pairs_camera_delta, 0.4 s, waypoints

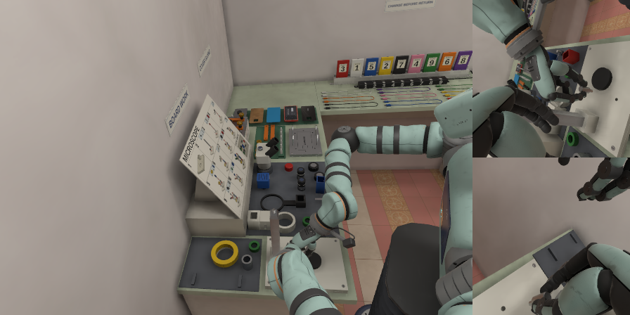R 190 285 845, 13 78 61, -98 17 -1, 1, tips 13 30 105, 14 49 105, 5 38 53. L 118 274 733, -20 65 74, -41 62 -66, 40, tips 13 -13 104, 17 -66 106, 4 -66 105. Base. Camera 1681, -12 -78 -62

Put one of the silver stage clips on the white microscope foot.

R: position x=+3 y=+48 z=+30 rotation rx=+1.5 ry=+7.4 rz=+6.0 grip=-1 thumb thumb_x=+1 thumb_y=+8 thumb_z=-3 index index_x=+1 index_y=-9 index_z=-3 | L: position x=+0 y=+0 z=+0 grip=-1 thumb thumb_x=+0 thumb_y=+0 thumb_z=+1 index index_x=+0 index_y=+0 index_z=+0 middle middle_x=+0 middle_y=+0 middle_z=+0 | base forward=+0 left=+0 turn_left=+0.0
